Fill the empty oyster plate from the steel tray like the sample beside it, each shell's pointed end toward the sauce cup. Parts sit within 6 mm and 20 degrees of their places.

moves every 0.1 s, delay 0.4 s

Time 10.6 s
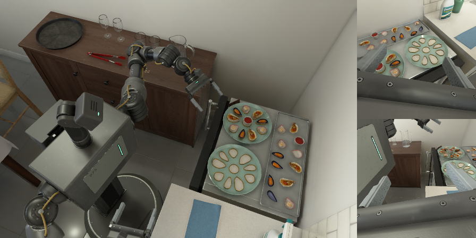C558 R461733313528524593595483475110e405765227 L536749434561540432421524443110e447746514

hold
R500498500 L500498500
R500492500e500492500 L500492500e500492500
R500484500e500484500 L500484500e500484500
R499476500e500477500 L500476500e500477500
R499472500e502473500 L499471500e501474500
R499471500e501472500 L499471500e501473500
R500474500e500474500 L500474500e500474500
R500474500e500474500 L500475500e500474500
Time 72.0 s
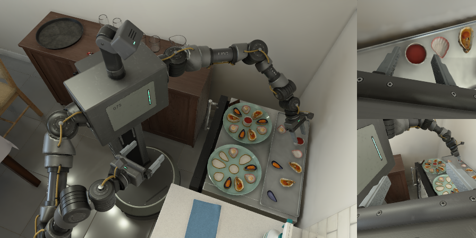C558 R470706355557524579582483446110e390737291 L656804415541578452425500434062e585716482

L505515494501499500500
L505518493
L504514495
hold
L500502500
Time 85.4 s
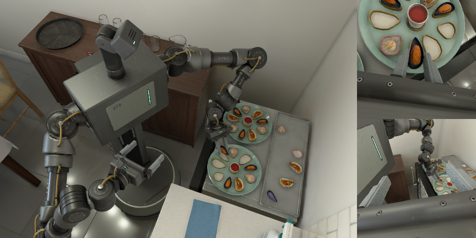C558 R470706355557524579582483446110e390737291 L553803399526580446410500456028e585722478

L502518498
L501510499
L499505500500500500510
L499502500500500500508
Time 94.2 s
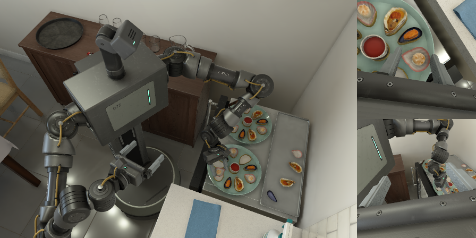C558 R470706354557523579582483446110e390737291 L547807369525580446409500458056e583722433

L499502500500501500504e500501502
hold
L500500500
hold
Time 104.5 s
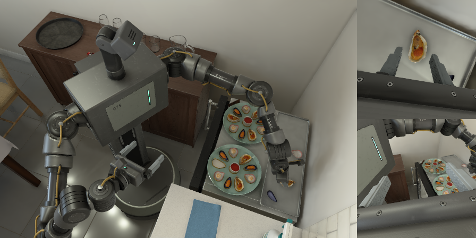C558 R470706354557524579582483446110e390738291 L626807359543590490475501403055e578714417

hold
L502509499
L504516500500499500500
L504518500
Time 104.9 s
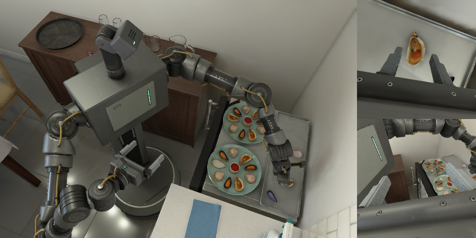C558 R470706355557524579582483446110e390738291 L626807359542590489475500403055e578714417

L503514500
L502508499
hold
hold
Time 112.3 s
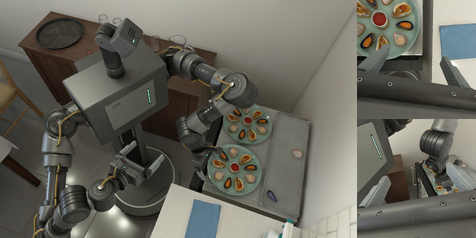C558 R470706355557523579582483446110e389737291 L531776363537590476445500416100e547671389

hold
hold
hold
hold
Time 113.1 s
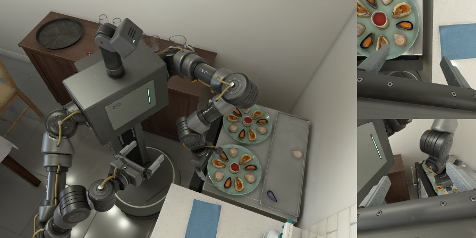C558 R470706355557524579582483446110e389737291 L531776363537590476445500416100e547671389

done
